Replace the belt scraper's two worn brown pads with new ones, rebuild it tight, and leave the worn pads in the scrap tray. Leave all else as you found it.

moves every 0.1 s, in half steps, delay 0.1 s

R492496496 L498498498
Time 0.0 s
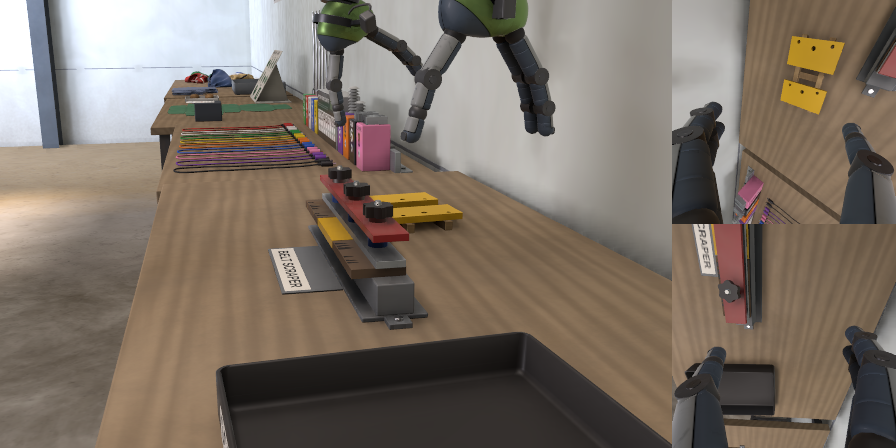C515 R540520430500600500594500535126t500425646i512574647m488574647e482434403 L520519529545588517418548469126t500575645i512426647m488426647e428457495

R506496502508490494500 L490496494502508502500
R528494511520472485500 L480496485504522506500
R536494515531454479500 L471494477504536508500
R526494513535442481500t500501500i500499500m500499500 L467494467506548508500t500499500i500501500m500501500
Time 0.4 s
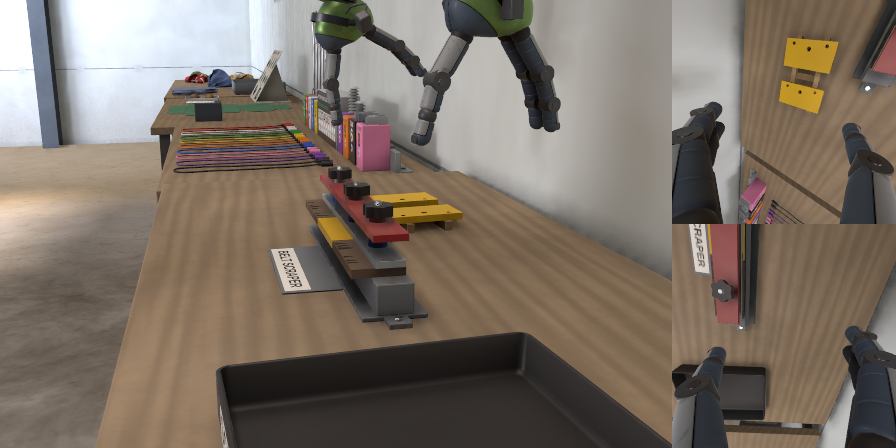C515 R543520431504600507590493543126t500425646i512574647m488574647e481435402 L519519528544589515415546476126t500575645i512426647m488426647e428457494

R506494506532434485500t500505500i500495500m500495500 L467492461506556506500t500495500i500505500m500505500
R488492502530426487500t500506500i500495500m500495500 L465494453508562504500t500494500i500506500m500506500
R470492497528420489500t500511500i500489500m500489500 L465492449508568502500t500488500i500512500m500512500
R452492491526416491500t500511500i500489500m500489500 L462494443508574502500t500489500i500511500m500511500
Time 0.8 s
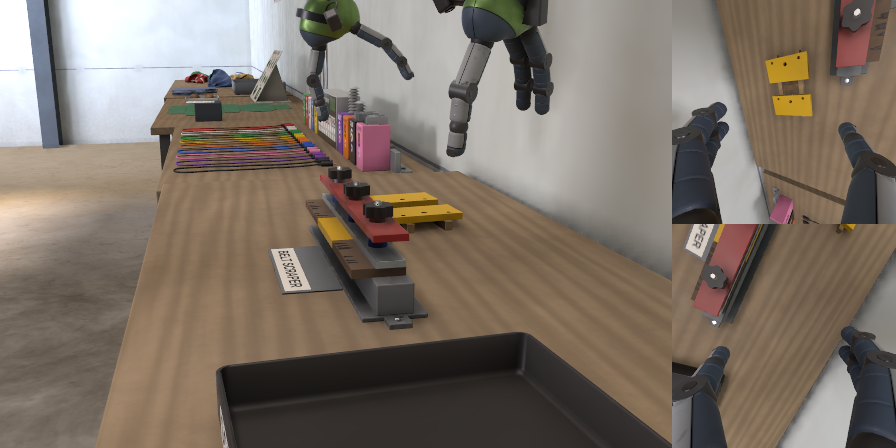C515 R545519433506596528566475571121t500431646i512568647m488568647e474446398 L513518521544590503410544507121t500570646i512432647m488432647e423462491

R436494484522414493500t500503501i500498501m500498501 L458494441508578502500t500496501i500503501m500503501
R425496480520412493500t500514501i500490501m500490501 L454496437510582502500t500486502i500510502m500510502
R415496478516408490500t500501500i500500499m500500499 L452498433512586502500t500498500i500502500m500502500
R409496474512406486500t500512501i500490501m500490501 L448498429512590502500t500487500i500511500m500511500
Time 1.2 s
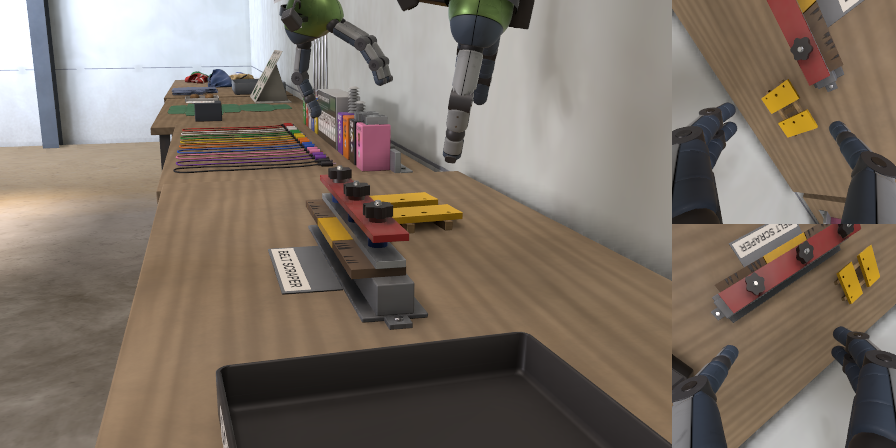C515 R534518431493591541522462590099t500443647i512558648m488558648e463459392 L507517510541590488423541549098t500557647i512442648m488442648e415468486

R405498471508404484500t500497499i500501499m500501499 L444500426514594504500t500504498i500498498m500498498
R407500472507404480500t500505500i500496500m500496500 L438502426516596504500t500495500i500503500m500503500
R409502472503402478500t500514499i500489500m500489500 L436504426518596504500t500506499i500495499m500495499
R413504472501402476500t500496499i500502499m500502499 L434506426520598505500
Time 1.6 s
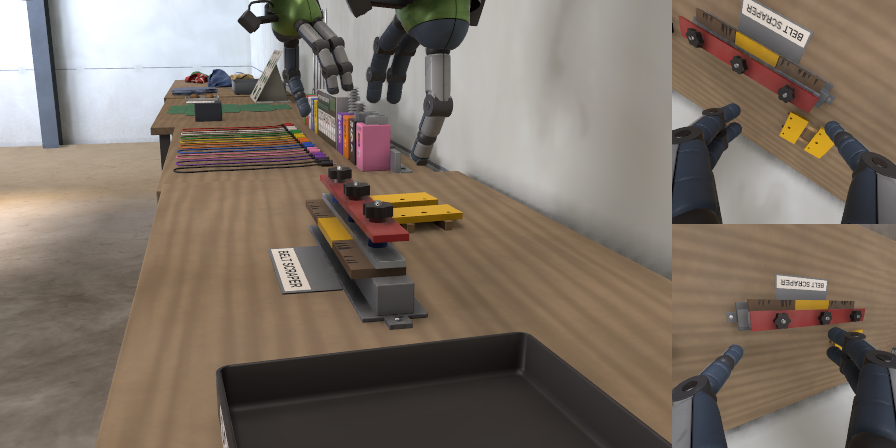C515 R518518427479590538468457584092t500446647i512555647m488555647e447470387 L497518498529593476460534585092t500554646i512445647m488445647e405474480

R417506472495404474500i500505499m500505499 L434508430522598505500i500497499m500497499
R421508472493406474500 L436510432524598507500
R427510474491410472500 L438510436524596507500
R431510474489414472500 L440510438524592505500
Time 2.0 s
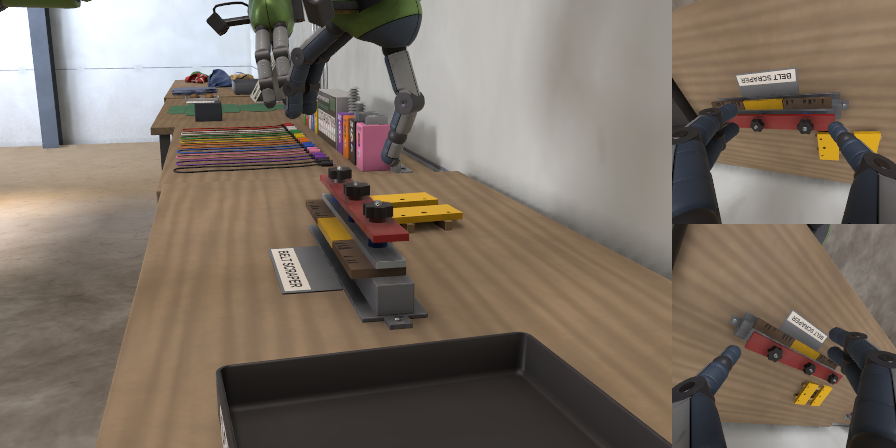C515 R504519422476595522421468553098t500442646i512557647m488557647e430478381 L486519486511597477514521597099t500558646i512442646m488442646e394478475

R439510476489420472500 L442512442524588503500
R443510478489426474500 L445512447524582503500
R448510485489432476500 L451510453522576501500
R454510489491440478500 L457510455520570501500
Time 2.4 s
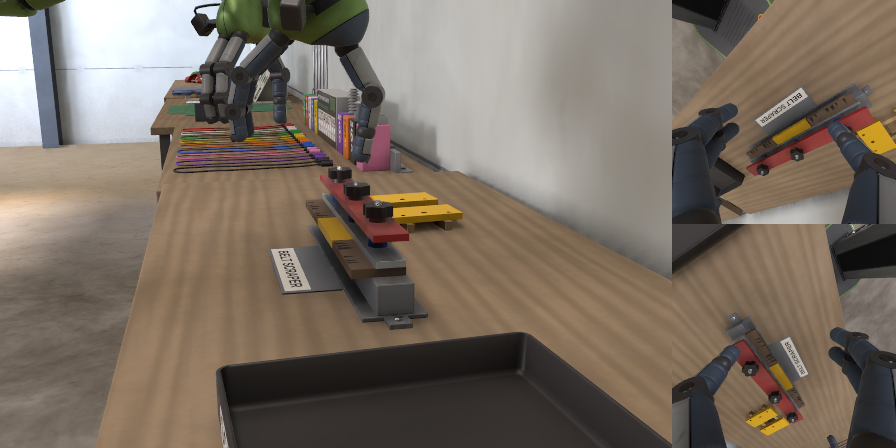C515 R494521417486599506402485512099t500441646i512557647m488557647e414481373 L476521476500599489560509579099t500559646i512442646m488442646e382480472

R462510495495450478500 L465510457516562496500
R470508501499460480500 L473510459512554496500
R478506503500472486500 L483506470508538496500
L490502482504522498500
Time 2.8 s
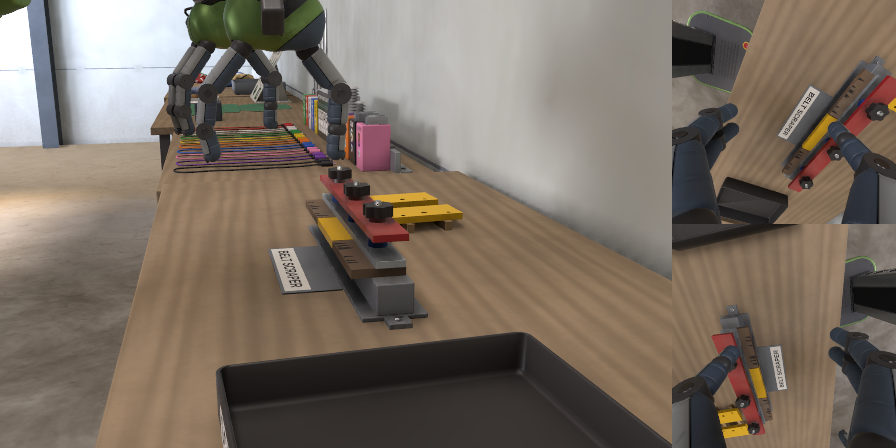C515 R489523417498600500402498483099t500441646i512557647m488557647e403481366 L470523470499600499585501553099t500559646i512442646m488442646e372481472

L496500492500508498500
hold
hold
hold
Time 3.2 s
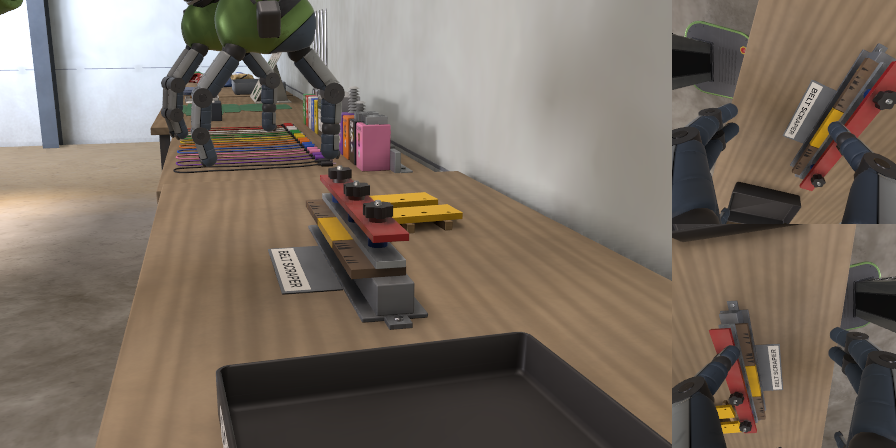C515 R488523417499600500402499479099t500441646i512557647m488557647e401481365 L470524468500600500588500548099t500559646i512442646m488442646e370481472

hold
L496498500
R494498500 L494498500
hold
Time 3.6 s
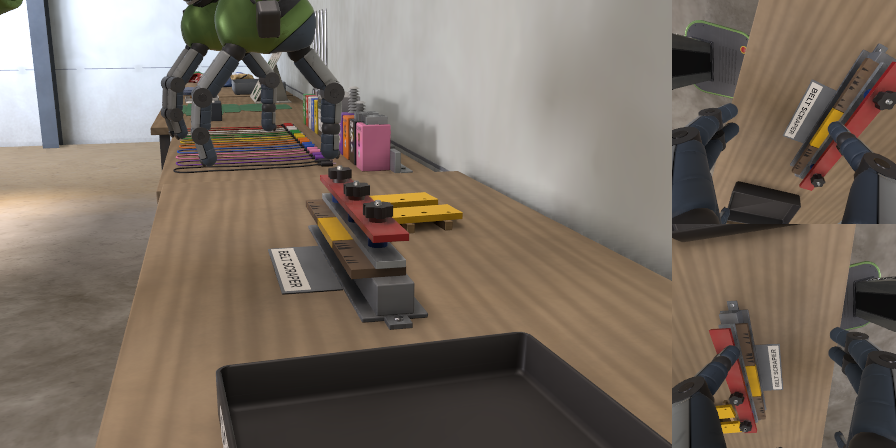C515 R488523417499600500402499479099t500441646i512557647m488557647e401481365 L470523468500600500588500548099t500559646i512442646m488442646e370481473

R496498500
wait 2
B501501499
B506507495
B515517487
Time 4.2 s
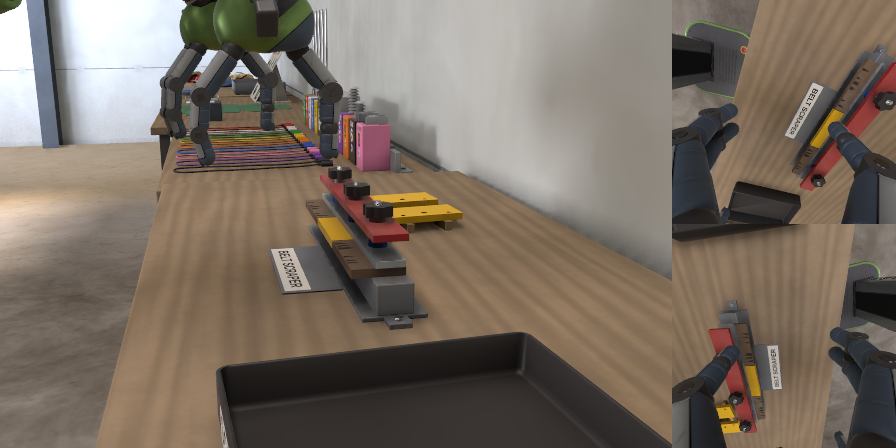C515 R487523417499600500402499479099t500441646i512557647m488557647e400481365 L469523468500600500588500548099t500559646i512442646m488442646e370481473

B526528478
L502502510 B535537471
B541543467
B544545465
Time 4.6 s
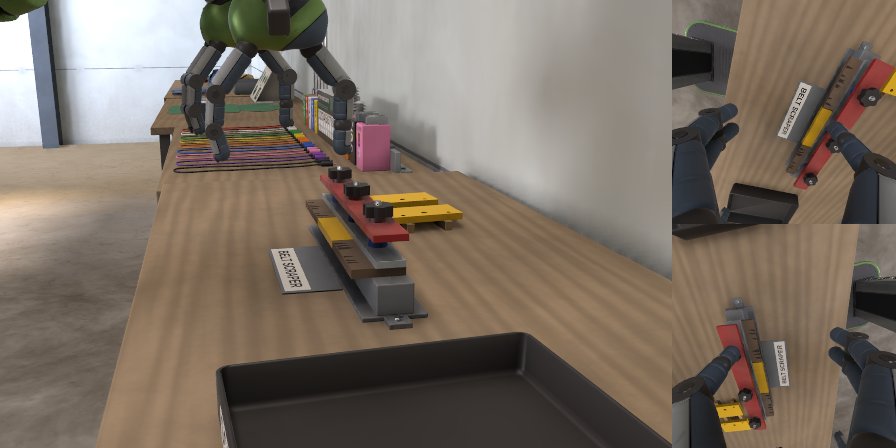C515 R492523422500600500401500484099t500441646i512557647m488557647e403481375 L476523474500600500590500543099t500559646i512442646m488442646e378481485

B542544465
B537539468
B529531475
B520520483
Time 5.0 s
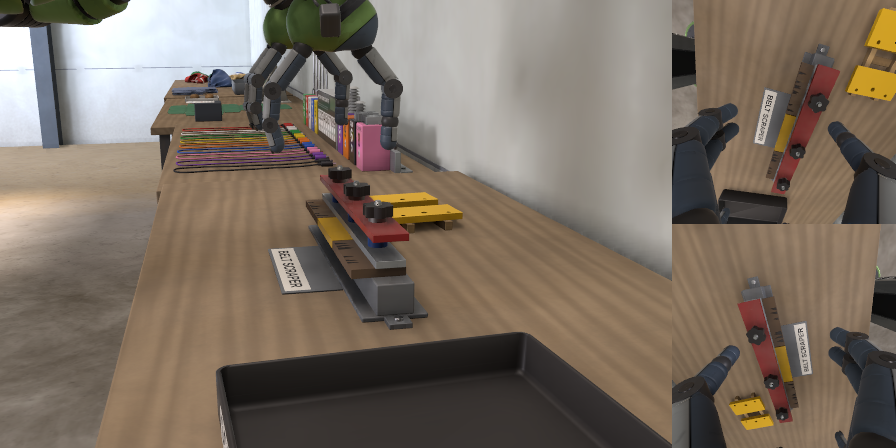C515 R504524435499600499400499494099t500441646i512557647m488557647e409481395 L494524488499600499594501534099t500559646i512442646m488442646e395481506

B509509492
hold
hold
hold
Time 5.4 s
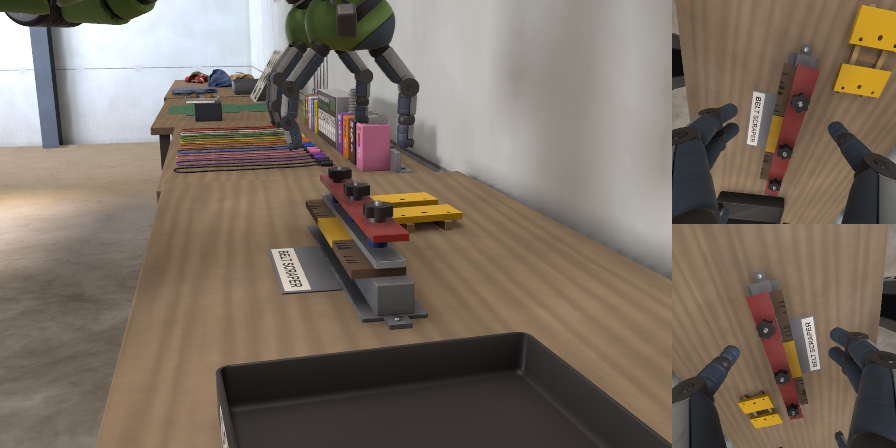C515 R507523437499600500400499497099t500441646i512557647m488557647e411481400 L498523490500600500595501531099t500559646i512442646m488442646e401481513

hold
hold
hold
hold
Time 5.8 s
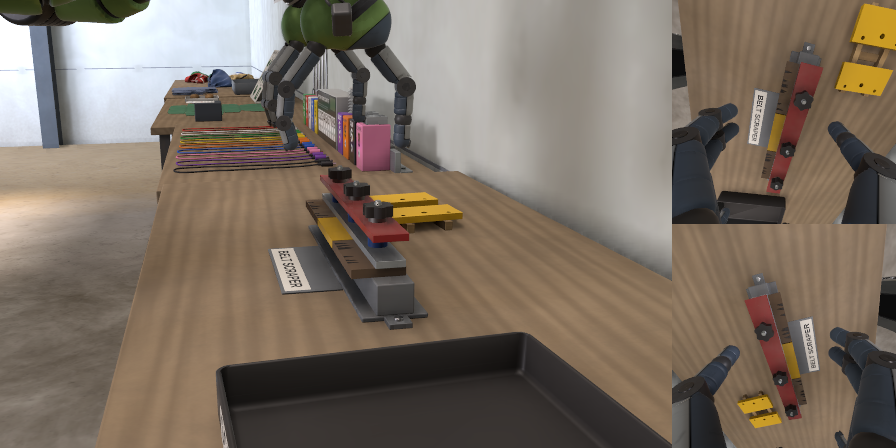C515 R506523436499600500400499497099t500441646i512557647m488557647e412481400 L498523489500600500595500531099t500559646i512442646m488442646e401481512

hold
hold
hold
hold
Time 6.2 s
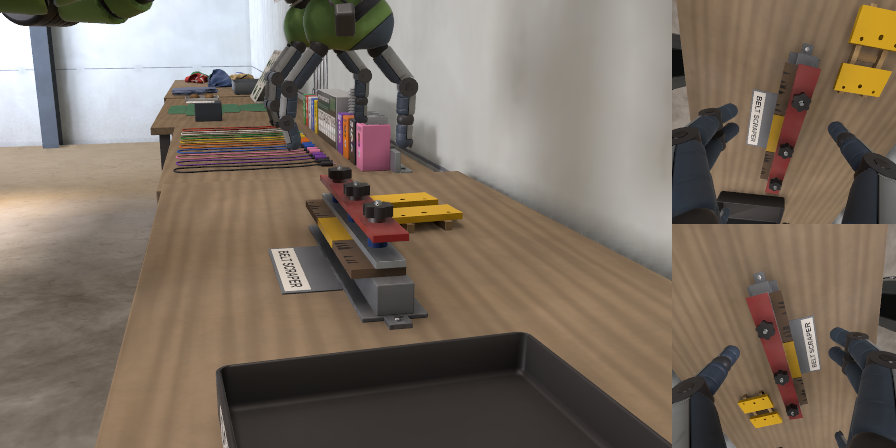C515 R507523436499600500400499497099t500441646i512557647m488557647e412481401 L498523490500600500595500531099t500559646i512442646m488442646e401481512

hold
R489506498 L491508495
R477516494 L478516487
R455530485 L459530474
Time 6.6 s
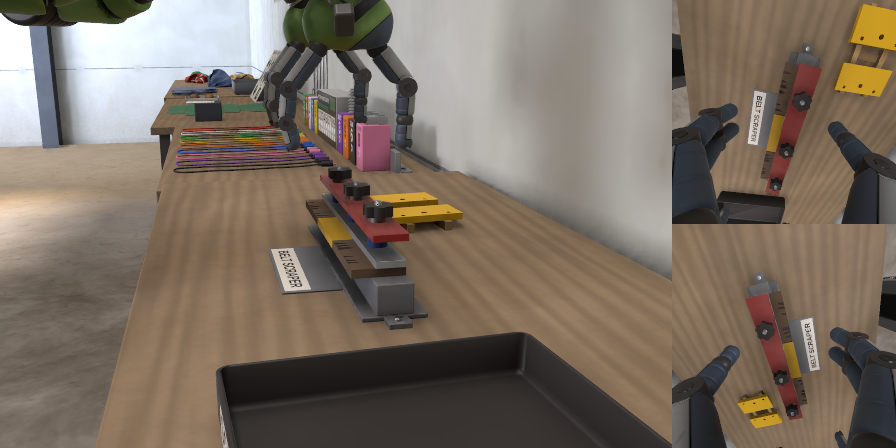C515 R507523436499600500400499497099t500441646i512557647m488557647e411481400 L498524489500600500595500531099t500559646i512442646m488442646e401481512

R442542481 L446538464
R434548478500498498500 L441546459
R438550479 L443548460
R455552487 L461552474
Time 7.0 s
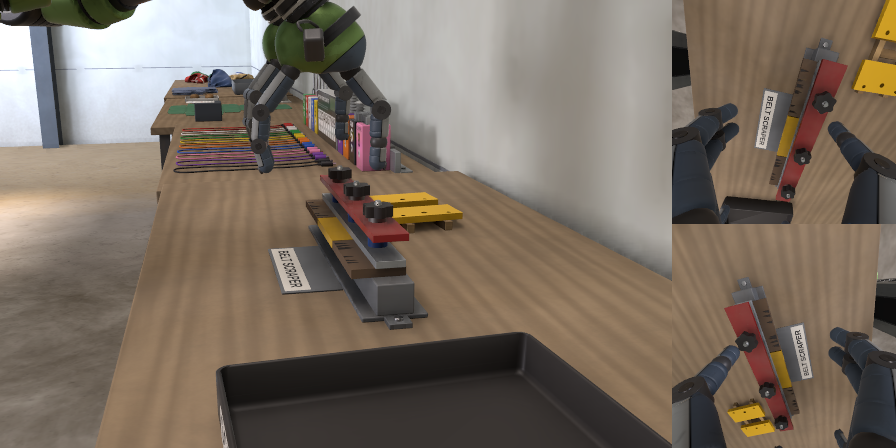C515 R500529434499600500400499497099t500441646i512557647m488557647e403480396 L492529485500600500595500531099t500559646i512442646m488442646e396481515

R479556493 L480554487
R494554499 L495552497
R500546500 L504546501
R500528500 L528530508
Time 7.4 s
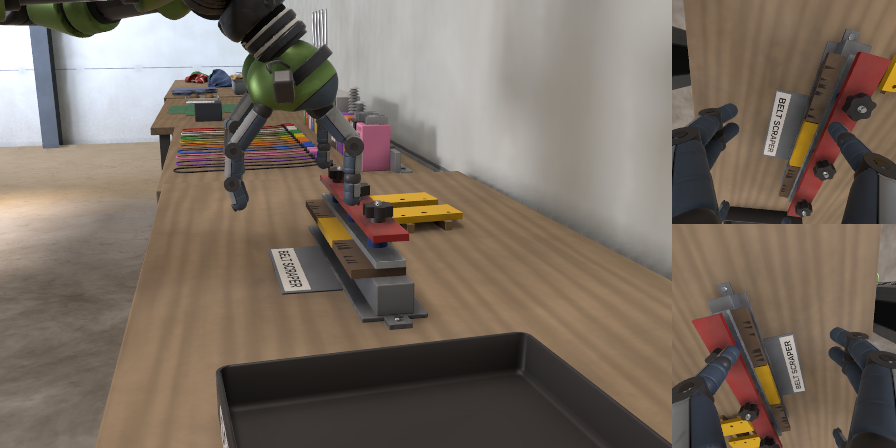C515 R493539431500600500400500496099t500441646i512558647m488558647e398478394 L485539481500600500595500531099t500559646i512442646m488442646e393481516

L549514516
L555500530
L545498539
L522498551t500504499
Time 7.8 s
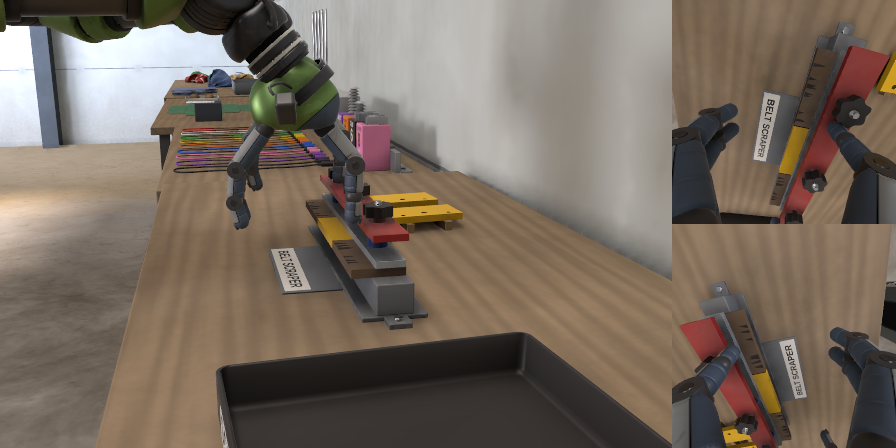C515 R493543431500600500400500496099t500441646i512558647m488558647e398478394 L491543482500600500595501531099t500558646i512442646m488442646e397481514

L501500559t500505499
R497498505 L474498555t500502499
R495498505 L456498543t500499500
L446498517t500497501
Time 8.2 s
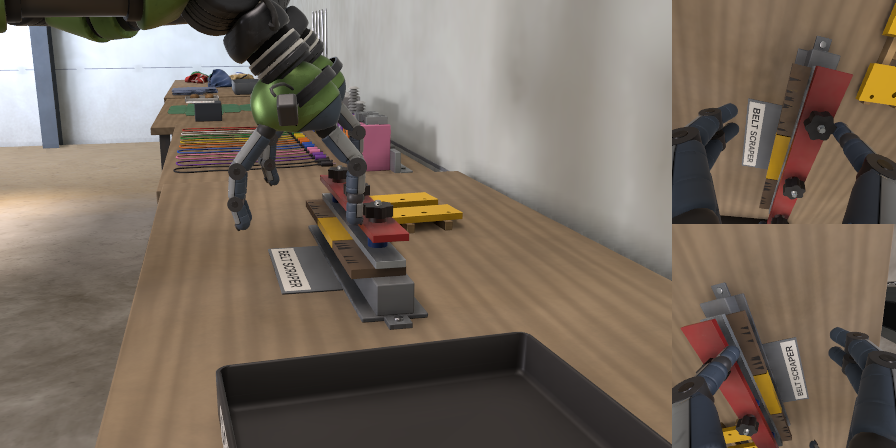C515 R494543431500600500400500496099t500441646i512558647m488558647e398478394 L495542490500600499595500530104t500563645i512442646m488442646e397481514

L446498488t500495501
L462498462t500494501
L481498446
L507498440t500494501
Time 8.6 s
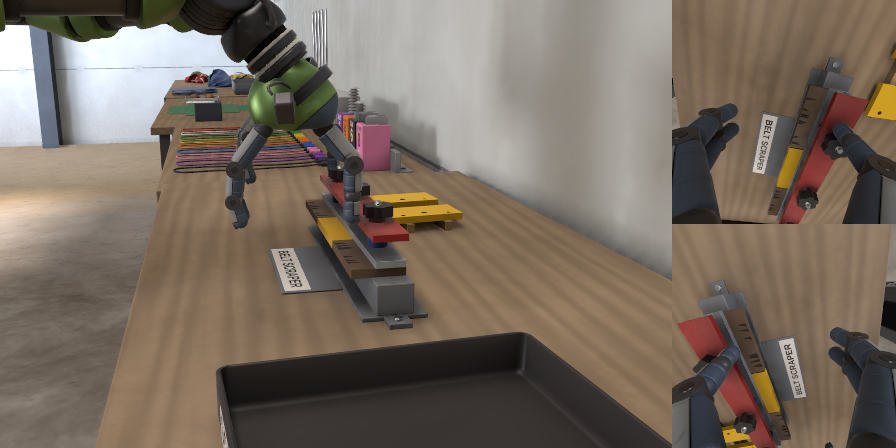C515 R493543432500600500400500496099t500441646i512558647m488558647e398478394 L487542492500600500595500532103t500562645i512442646m488442646e390481517

L531498442t500498501
L547498466
L554498493t500506500
L544498523t500509499
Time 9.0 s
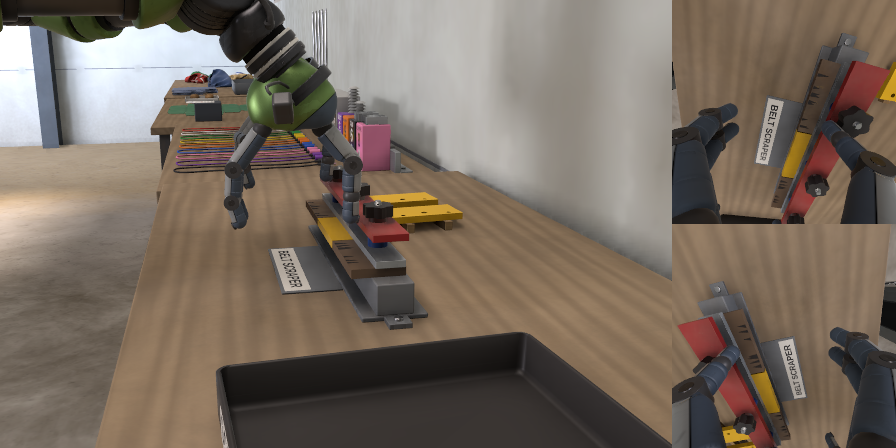C515 R493543431500600500400500496099t500441646i512558647m488558647e398478394 L489542483500600500595500532091t500550647i512442646m488442646e395481515

L528498546t500511499
L503498556t500511498
L479498558
L458498541t500502499
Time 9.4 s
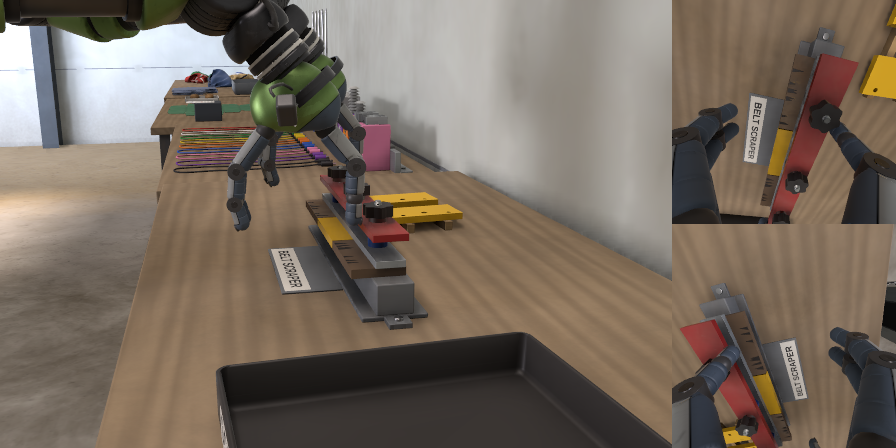C515 R493543431500600500400500496099t500441646i512558647m488558647e398478394 L496542488500600500595500530102t500562645i512442646m488442646e398481513

L449498520t500499500
L450498492t500497500
L460498468t500495501
L480498451t500493502
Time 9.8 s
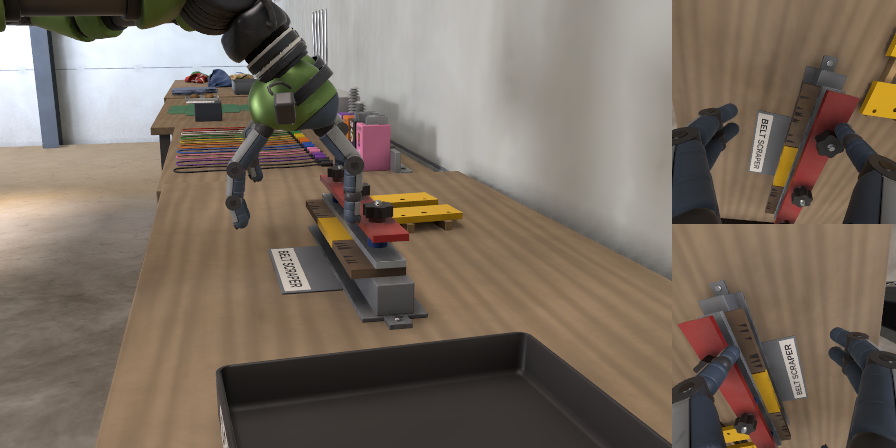C515 R493543432500600500400500496099t500441646i512558647m488558647e398478394 L489542493500600500595500531107t500566644i512442646m488442646e391481516

L501498441t500492502
L529498441t500494501
L549500452
L556498483t500504500
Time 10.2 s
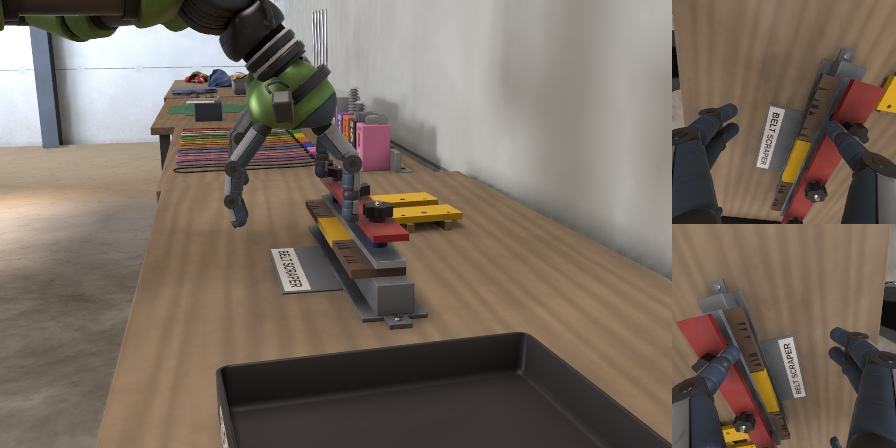C515 R492543432500600499400500496099t500441646i512558647m488558647e398478394 L486542486500600500594500533094t500553646i512442646m488442646e392481516

L551498514t500508499
L533498541t500510499
L511498555t500511498
L483498559t500509498
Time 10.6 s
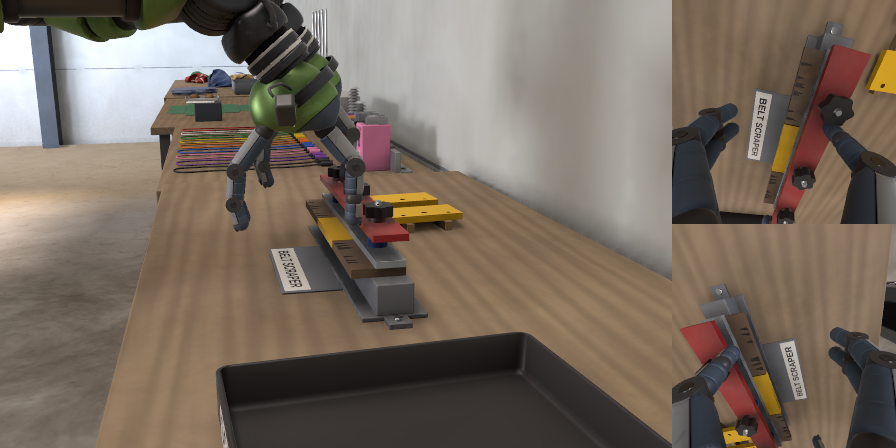C515 R493543430500600500400500496099t500441646i512558647m488558647e398478394 L495542484500600499595500530095t500555646i512442646m488442646e399481513

L463498548
L451498524t500499500
L447498498t500497501
L459498472t500495502
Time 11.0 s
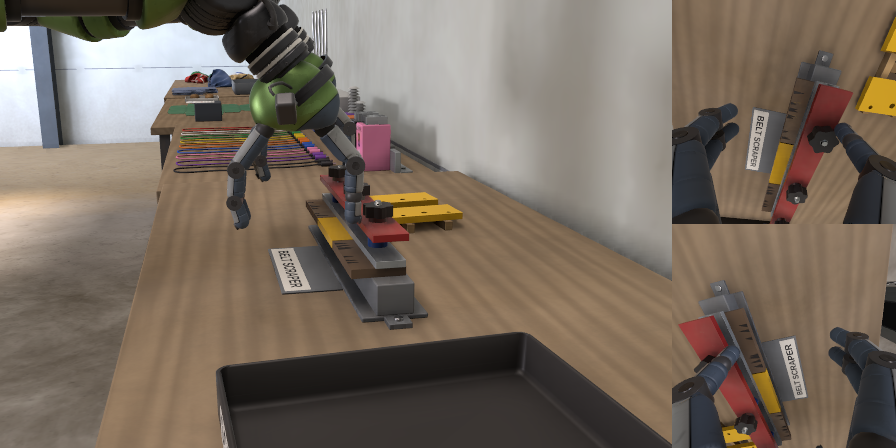C515 R493543432500600500400500496099t500441646i512558647m488558647e398478394 L493542493500600499595500531106t500565644i512442646m488442646e393481515

L476498453t500493502
L501498443t500492502
L523498438t500493501
L545500452
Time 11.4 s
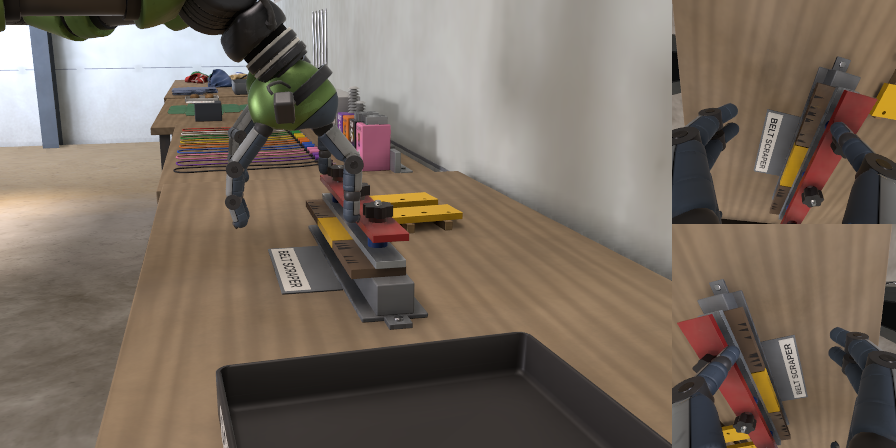C515 R493543432500600500400500496099t500441646i512558647m488558647e398478394 L485542490500600500594500534098t500557646i512442646m488442646e390481517

L557498477t500504500
L552498510t500507499
L538498536t500510499
L515498554t500511498
